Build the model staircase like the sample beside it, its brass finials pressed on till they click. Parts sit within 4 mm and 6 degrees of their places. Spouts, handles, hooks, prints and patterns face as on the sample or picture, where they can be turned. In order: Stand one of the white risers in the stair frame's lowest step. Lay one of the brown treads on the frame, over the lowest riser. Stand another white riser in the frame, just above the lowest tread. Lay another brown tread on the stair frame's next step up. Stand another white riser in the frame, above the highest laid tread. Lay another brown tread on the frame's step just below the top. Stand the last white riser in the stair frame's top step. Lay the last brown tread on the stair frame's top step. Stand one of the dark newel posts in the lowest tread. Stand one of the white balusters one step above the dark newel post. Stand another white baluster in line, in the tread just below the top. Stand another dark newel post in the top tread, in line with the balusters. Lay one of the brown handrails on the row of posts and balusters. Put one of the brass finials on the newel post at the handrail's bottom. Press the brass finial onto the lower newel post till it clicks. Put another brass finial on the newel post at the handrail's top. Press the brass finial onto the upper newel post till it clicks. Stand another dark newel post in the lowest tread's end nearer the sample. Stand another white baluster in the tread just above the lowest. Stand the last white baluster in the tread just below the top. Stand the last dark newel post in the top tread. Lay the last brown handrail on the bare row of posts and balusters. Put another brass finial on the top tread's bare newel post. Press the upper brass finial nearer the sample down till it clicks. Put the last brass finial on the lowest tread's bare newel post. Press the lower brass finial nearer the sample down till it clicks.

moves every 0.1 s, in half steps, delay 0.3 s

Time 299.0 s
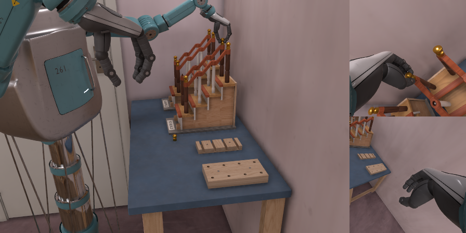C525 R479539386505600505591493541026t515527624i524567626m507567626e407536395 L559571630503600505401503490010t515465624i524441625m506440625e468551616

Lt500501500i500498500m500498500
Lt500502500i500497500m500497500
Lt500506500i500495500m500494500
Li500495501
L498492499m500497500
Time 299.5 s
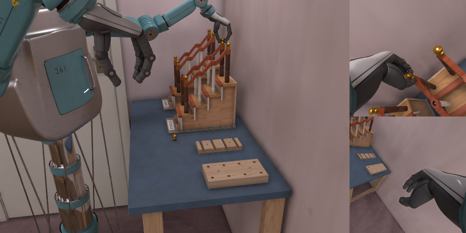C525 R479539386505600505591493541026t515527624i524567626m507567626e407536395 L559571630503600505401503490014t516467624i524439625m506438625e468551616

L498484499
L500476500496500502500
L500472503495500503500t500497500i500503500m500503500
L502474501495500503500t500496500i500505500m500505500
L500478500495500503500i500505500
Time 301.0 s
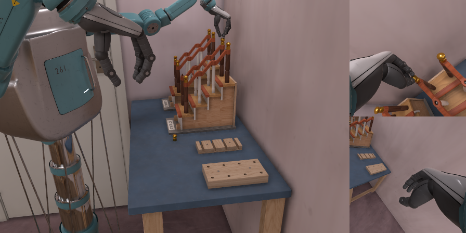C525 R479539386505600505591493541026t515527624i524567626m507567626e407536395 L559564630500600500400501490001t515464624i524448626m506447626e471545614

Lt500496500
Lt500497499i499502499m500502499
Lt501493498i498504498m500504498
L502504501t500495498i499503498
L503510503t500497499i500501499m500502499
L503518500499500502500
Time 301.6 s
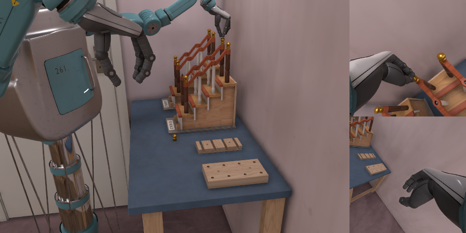C525 R479539386505600505591493541026t515527624i524567626m507567626e407536395 L559564630501600500400501490000t515459624i524450626m506449626e471545614

L502524501499500504500
L502530501500500506500i499502500
L502536501502500507500t501494498i499503499m500502499
L503544503t501490497i498504499m500503499
L503548505501500508500
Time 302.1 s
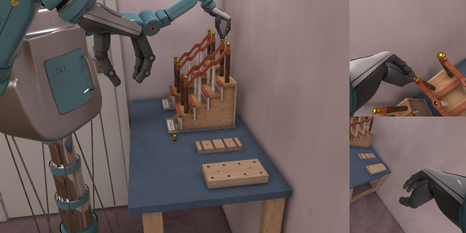C525 R479539386505600505591493541026t515527624i524567626m507567626e407536395 L559566630500600500400500490000t515459624i524450625m506451624e471545613

L503548505i499502499
hold
hold
L503542505502500507500
L500534506500500506500
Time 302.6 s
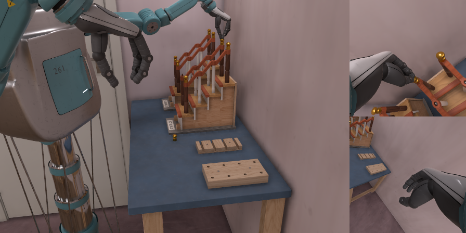C525 R478539385506600505591493541026t515527624i524567626m507567626e407536395 L559566630500600500400500490000t515460624i523453624m506453623e472544612

L499520504500500503500t501495498i500497501m500496501
L500506503500500500500t501505500i502489502m501487502
L502494501t500513500i501483501m500485501
L500486500i501485500m500484501
L498480499t500510500i499488499m500487501
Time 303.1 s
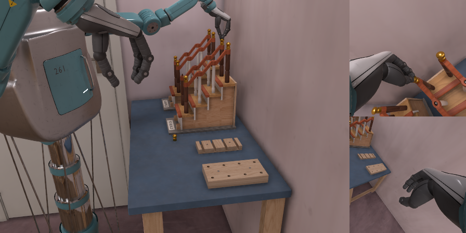C525 R478539385505600505591493541026t515527624i524567626m507567626e407537395 L559566630500600500400500490000t515460624i523451625m506452624e471545613

L498480499501500498500i499495500m500494501
L500488500t500502500
hold
hold
hold
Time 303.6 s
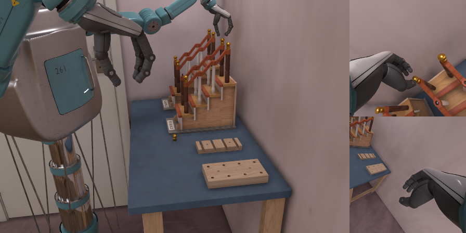C525 R479539386505600505591493541026t515527624i524567626m507567626e407536395 L559562630500600500400500490025t515472624i524433625m507433625e472543613

hold
L500492497t500504500i500497500m500497500
L497484495
L480484483i500497500m500497500
L462490467
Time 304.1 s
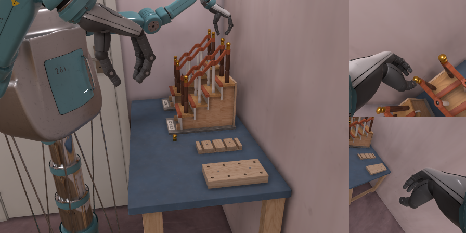C525 R479539386505600505591493541026t515527624i524567626m507567626e407536395 L559562630500600500400500490026t515473624i524433625m506433625e472543613

L444504452
L429520439500502500500
L423536431498504499500
L422546428498506499500
L427554429500506500500
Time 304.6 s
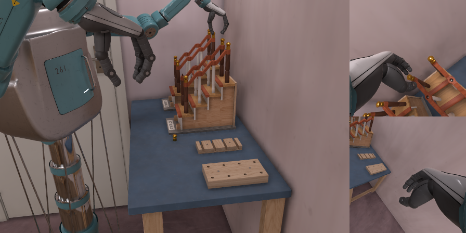C525 R479539386505600505591493541026t515527624i524567626m507567626e407536395 L550560622501600501400501490033t515477624i524429626m507429626e467550617

L431562430500506500500
L437572432500506500500
L441578436498506499500
L447584441500506500500
L452588445500506500500
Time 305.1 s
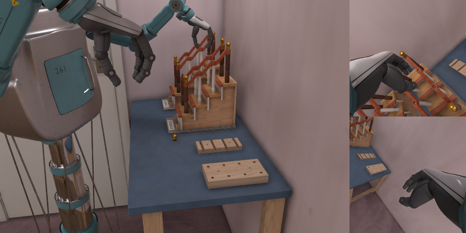C525 R479539386505600505591493541026t515527624i524567626m507567626e407536395 L531573603503600502400503495033t515477624i524429626m507429626e452566626

L455592448500506500500
L455594451
L457596455499504502500
L457598458499506502500
L456598459
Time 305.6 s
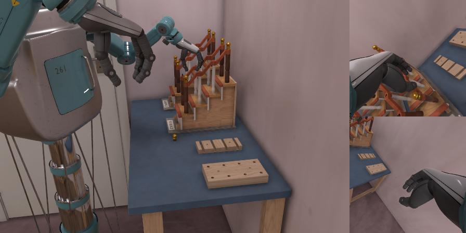C525 R479539386505600505591493541026t515527624i524567626m507567626e407536395 L518596589504600502400504501033t515477624i524429626m507429626e439582624

L452598461500504503500
L451598465500504503500
L452598469499504504500
L459604478
L469608484499502502500
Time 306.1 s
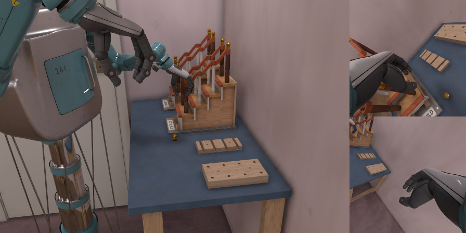C525 R479539386505600505591493541026t515527624i524567626m507567626e407536395 L505622578503600501400503504033t515477624i524429626m507429626e424593619

L478608489499502502500
L487606494
L493592496
L496574499
L500550500
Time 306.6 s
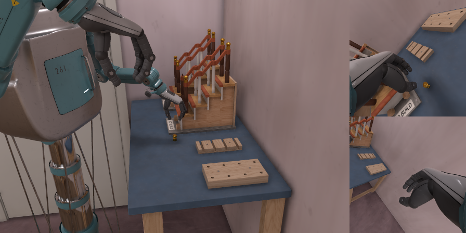C525 R479539386505600505591493541026t515527624i524567626m507567626e407536395 L497650573501600500400501506033t515477624i524429626m507429626e410600613

L500530500
L500512500
hold
L500500500
hold
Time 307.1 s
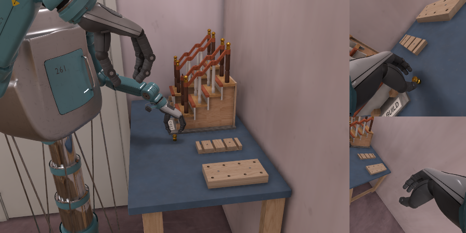C525 R479539386505600505591493541026t515527624i524567626m507567626e407536395 L496665572501600500400501506033t515477624i524429626m507429626e408603608

hold
L500508500
L499516502499502502500
L499526502
L499532502t500497500i500503500m500503500
L500530500t500494500i500505500m500506500
L500520500i500505500
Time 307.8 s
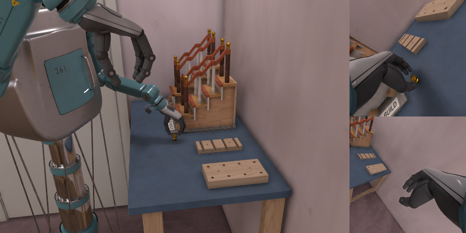C525 R479539386505600505591493541026t515527624i524567626m507567626e407536395 L496668573500600500400500507033t515477624i524429626m507429626e408603608

L500510500t500495500i500506500m500506500
Lt500496500i500506500m500506500
Lt500496500i500506500m500506500
Lt500496500i500506500m500506500
Lt500496500i500506500m500506500
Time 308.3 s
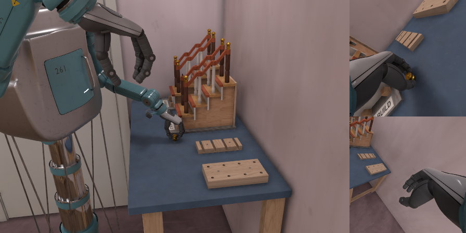C525 R479539386505600505591493541026t515527624i524567626m507567626e407536395 L496673573500600499400500507020t515471624i524436626m507436626e409604606

Lt500501500i500506500m500501500
Lt500496499i500502499m500502499
Lt501490497i499503498m500503497
Lt501487496m499504497
Lt501491497m499503498
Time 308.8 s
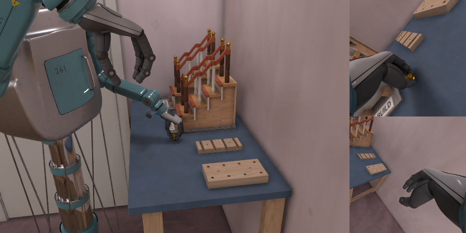C525 R479539386505600505591493541026t515527624i524567626m507567626e407536395 L496673573500600499400500507013t515470625i524443626m507442626e409604606

Lt501492498i499505499m499505499
Li499506498
Lt501492498
L500492500t501491498m500505498
L500478500
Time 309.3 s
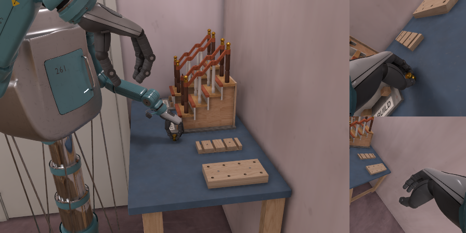C525 R479539386505600505591493541026t515527624i524567626m507567626e407536395 L496673573500600499400500507010t515467624i524442626m506442625e409604606

L500458500t501490498
L502438501502500501500t501490497
L503416503t501489497
L506398505502502504500
L509390511503510505500i499506498m500505497e535464554
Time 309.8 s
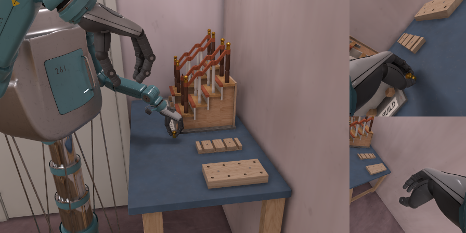C525 R479539386505600505591493541026t515527624i524567626m507567626e407536395 L496667572500600499400500507010t515467624i524442625m506443626e408603607

L511388520503520505500t501488496m500506497e544450565
L504392530502530507500e537432577
L490394536500540506500e526416583
L482396542500546506500e512406581
L482398548499546504500e501410567
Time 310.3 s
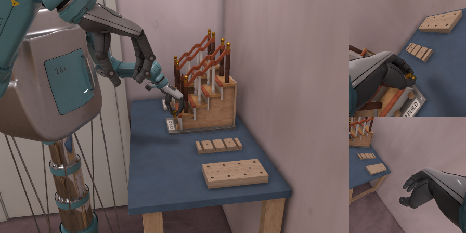C525 R479539386505600505591493541026t515527624i524567626m507567626e407536395 L497639576497600502402496517009t515467624i524442625m506443625e414595619

L489402559496544502500e489426549
L498410570496544499500e485448532
L510424583496542499500
L522438593497540497500
L537454601495534496500
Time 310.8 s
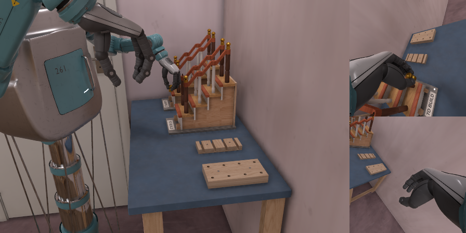C525 R479539386505600505591493541026t515527624i524567626m507567626e407536395 L494613589495600503416494554009t515467624i524442625m506443625e416574637

L547468599495528496500
L548482589498516496500
L542494576
L533502557501500498500
L523508538
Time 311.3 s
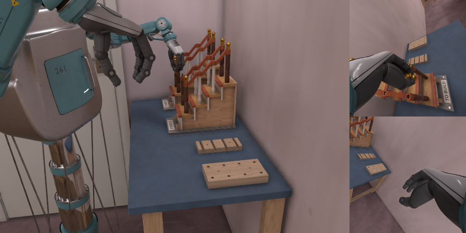C525 R479539386505600505591493541026t515527624i524567626m507567626e407536395 L502599613499600500437499578009t515467624i524442625m506443625e420566641

L513516519
L505518507
hold
hold
hold
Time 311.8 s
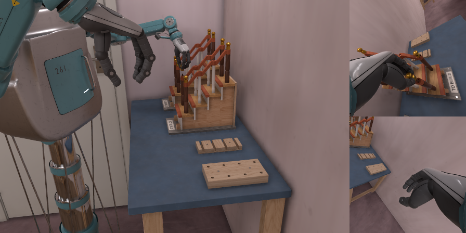C525 R479539386505600505591493541026t515527624i524567626m507567626e407536395 L509601624500600500438500578009t515467624i524442625m506443625e426562641

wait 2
L500504500500500497500
L497508500500500494500
L497512500498500493500
L497514500498500493500
L500514500
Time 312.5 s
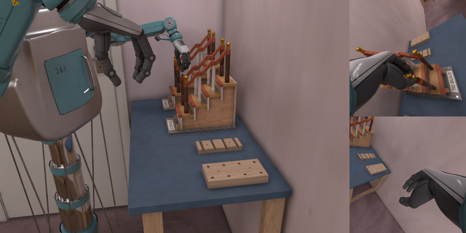C525 R479539386505600505591493541026t515527624i524567626m507567626e407536395 L509603624501600500438501578009t515467624i524442625m506443625e426563641

L500516500
L500514500
L500514500
hold
hold
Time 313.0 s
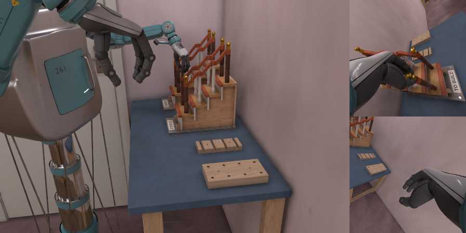C525 R479539386505600505591493541026t515527624i524567626m507567626e407536395 L508606624505600499438504578009t515467624i524442625m506443625e423566640

hold
Lt500492498i499505498m500504498
L499500502t500497499i499502499m500501499
Lt500501500i500499500m500499500
L500500500t500501500i500498500m500499500
Lt500502500i500498500m500498500
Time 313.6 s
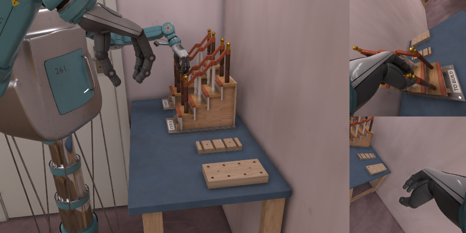C525 R479539386505600505591493541026t515527624i524567626m507567626e407536395 L508608624505600499438504578010t515467624i524442625m506442625e423567640

Lt500502500i500497500m500497500
Lt500506500i500493500m500492500
L500498500t500505500m500492500
L500492500t500502500m500495500
L500484500e500488506
L500476500500500503500
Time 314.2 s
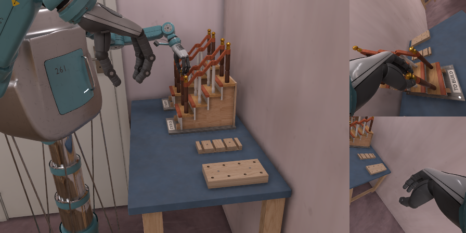C525 R479539386505600505591493541026t515527624i524567626m507567626e407536395 L508608624505600499438504578018t515470624i524438625m506438625e423567640

L500472500500500506500t500497500i499503500m500503500
L500474500500500506500t500495500i499505500m500505500
L499480502500500506500m500505500
L499488502t500496500i500505500m500505500
Lt500497500i500505500m500505500
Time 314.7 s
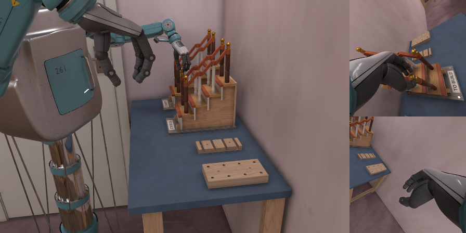C525 R479539386505600505591493541026t515527624i524567626m507567626e407536395 L508603624503600499438502578024t515472624i524434625m506434625e424564641

Lt500497500i500505500m500505500
Lt500496500i500505500m500506500
Li500505500m500506500
Lt500496500i500505500m500506500
Lt500496500i500505500m500505500
